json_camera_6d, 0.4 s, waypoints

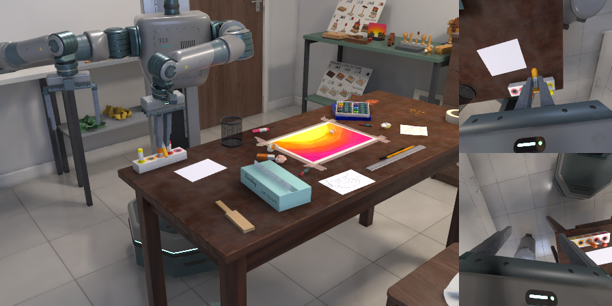R -506 -99 1516, 2 91 41, 96 -14 26, 128. L -216 -34 1483, -8 84 54, -82 25 -52, 16. Base. Camera 686, -2 -91 -41
{"right": {"position": [-0.506, -0.099, 1.516], "rotation": [-0.294, -0.387, 0.874, 0.956, -0.140, 0.259], "gripper": 0.128}, "left": {"position": [-0.216, -0.034, 1.483], "rotation": [0.572, 0.482, -0.664, -0.816, 0.254, -0.519], "gripper": 0.016}, "base": [0.000, 0.000, 0.000]}

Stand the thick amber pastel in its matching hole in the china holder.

{"right": {"position": [-0.506, -0.099, 1.516], "rotation": [-0.294, -0.388, 0.874, 0.956, -0.139, 0.260], "gripper": 0.128}, "left": {"position": [-0.250, -0.051, 1.517], "rotation": [0.585, 0.718, -0.378, -0.746, 0.292, -0.599], "gripper": 0.009}, "base": [0.000, 0.000, 0.000]}
